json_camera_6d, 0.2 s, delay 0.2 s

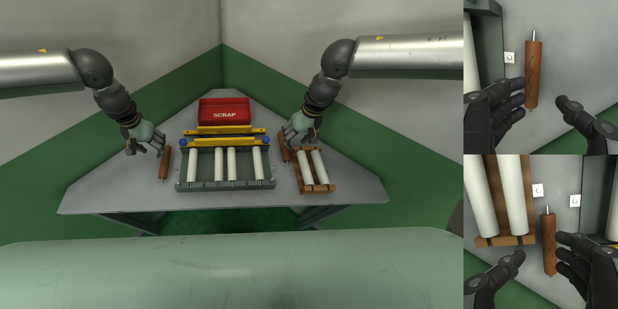R 238 -53 652, 0 51 86, -100 3 -2, 38, tips 0 -29 145, 23 27 146, 0 27 147, -23 27 147. L -286 -18 631, 1 52 86, -100 3 -1, 37, tips 0 28 145, 23 -27 146, 0 -27 146, -23 -27 147. Base. Head -2 59. Camera 640, 0 -51 -86
{"right": {"position": [0.238, -0.053, 0.652], "rotation": [0.036, 0.858, -0.512, -0.999, 0.033, -0.017], "gripper": 0.038, "thumb": [0.000, -0.029, 0.145], "index": [0.023, 0.027, 0.146], "middle": [0.000, 0.027, 0.147], "ring": [-0.023, 0.027, 0.147]}, "left": {"position": [-0.286, -0.018, 0.631], "rotation": [0.032, 0.856, -0.515, -0.999, 0.033, -0.007], "gripper": 0.037, "thumb": [0.000, 0.028, 0.145], "index": [0.023, -0.027, 0.146], "middle": [0.000, -0.027, 0.146], "ring": [-0.023, -0.027, 0.147]}, "base": [0.000, 0.000, 0.000], "head": [-0.034, 1.027]}

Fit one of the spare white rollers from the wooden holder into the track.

{"right": {"position": [0.273, 0.007, 0.616], "rotation": [0.036, 0.856, -0.516, -0.999, 0.032, -0.017], "gripper": 0.038, "thumb": [0.000, -0.029, 0.145], "index": [0.023, 0.027, 0.146], "middle": [0.000, 0.027, 0.147], "ring": [-0.023, 0.027, 0.147]}, "left": {"position": [-0.289, -0.027, 0.616], "rotation": [0.032, 0.855, -0.518, -0.999, 0.031, -0.010], "gripper": 0.038, "thumb": [0.000, 0.028, 0.144], "index": [0.023, -0.026, 0.146], "middle": [0.000, -0.026, 0.146], "ring": [-0.023, -0.027, 0.147]}, "base": [0.000, 0.000, 0.000], "head": [-0.036, 1.026]}
